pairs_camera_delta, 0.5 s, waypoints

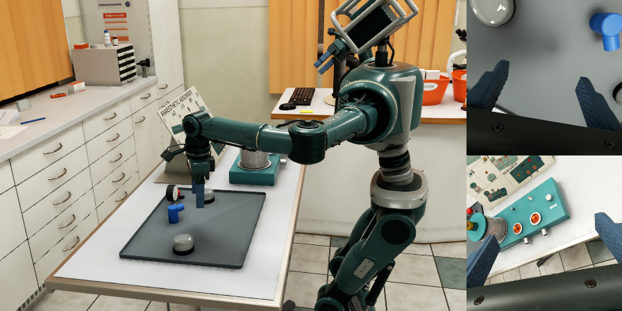R 345 -350 1804, -71 67 21, 32 5 94, 110. L -98 112 1248, -2 93 37, -21 -36 91, 78. Base. Camera 659, -4 -93 -35

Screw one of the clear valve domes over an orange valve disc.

R: position x=+0 y=+0 z=+0 | L: position x=-40 y=+69 z=-71 rotation rx=-1.4 ry=-12.7 rz=-9.3 | base forward=+0 left=+0 turn_left=+0.0
